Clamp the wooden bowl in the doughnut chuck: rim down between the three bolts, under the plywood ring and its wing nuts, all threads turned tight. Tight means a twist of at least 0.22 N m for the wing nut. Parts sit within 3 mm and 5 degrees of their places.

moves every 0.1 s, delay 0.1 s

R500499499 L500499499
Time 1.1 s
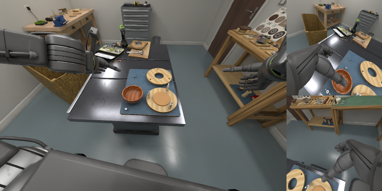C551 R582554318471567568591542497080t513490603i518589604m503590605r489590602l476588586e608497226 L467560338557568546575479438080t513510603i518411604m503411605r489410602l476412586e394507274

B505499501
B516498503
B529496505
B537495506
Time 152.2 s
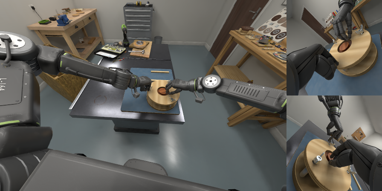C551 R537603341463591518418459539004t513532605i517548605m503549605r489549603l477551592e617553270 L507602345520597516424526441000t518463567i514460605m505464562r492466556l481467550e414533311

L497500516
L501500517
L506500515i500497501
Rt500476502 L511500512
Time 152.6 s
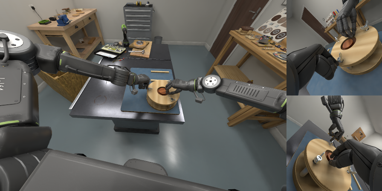C551 R537603341463591518418459539004t513532605i517548605m503549605r489549603l477551592e617553270 L506602350520597516424526441000t518463567i515462604m505464562r492466556l481467550e415532312

L515500508
Rt500477502 L517500503
L517500498i499496501e514499506
Rt500478502 L515500493
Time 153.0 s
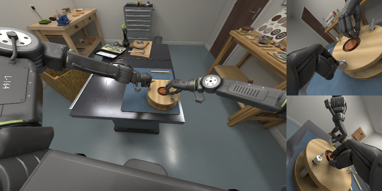C551 R538603341463591518418459539005t513531604i517548605m503549605r489549603l477551592e618553270 L510602353520597516424526441000t517463567i515462604m505463562r492466556l481467550e420532314

L513500489i499496501
L509499485
L505500483
Rt499479503 L499500482i499496501
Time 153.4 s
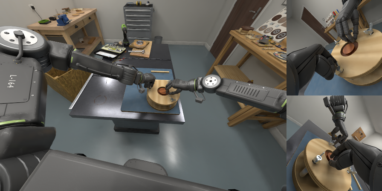C551 R537603340463591518418459539005t513531603i517548605m503549605r489549603l477551592e617553269 L514602349520597516424526440000t517463567i515461604m505463562r492466556l481467550e421532314

L494500484i499496501
L490500486
L487500491
L485500495
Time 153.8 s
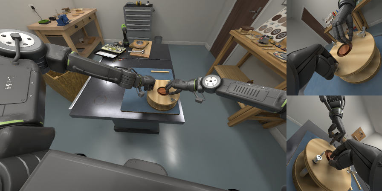C551 R537603340463591518418459539004t513531603i517548605m503549605r489549603l477551592e617553269 L512602344520597516424526441000t517463567i514457605m505463562r492466556l481467550e417534313

Rt498479503 L484500501i500501500
L485500506
L487500510
L490500514i500503499
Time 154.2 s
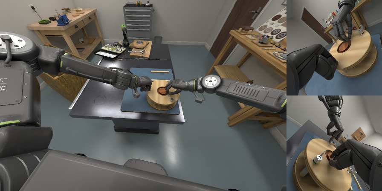C551 R537603340463591518418459539004t513532603i517548605m503549605r489549603l477551592e617553270 L507602345520597516424526441000t517463567i514456606m505463562r492466556l481467550e413533311

Rt499479504 L495500517i500503499
L501500518i500501499
L506500516i500501499
Rt500479503 L511500513
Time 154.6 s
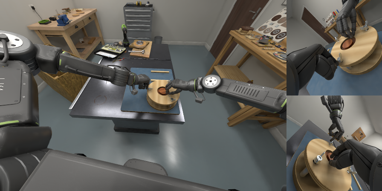C551 R537603341463591518418459539004t512532604i517548605m503549605r489549603l477551592e617553270 L506602349520597516424526441000t517463567i515462603m505463562r492466556l481467550e414533311

L514501509e515497507
L516501504i499496502e516498507
Rt500479502 L516501499
L516500494i499494503
